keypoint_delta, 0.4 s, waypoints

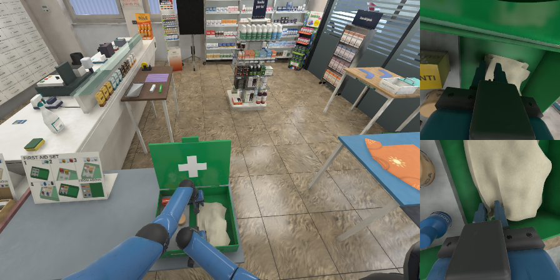R -45 929 281, 21 94 28, 97 -24 7, 22. L -59 929 459, 23 97 10, 97 -24 8, 22. Base. Camera 1748, 0 68 73, 100 0 0

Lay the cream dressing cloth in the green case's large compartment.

R552377485443484533445504533 L549368514447518478445499478 B500500500
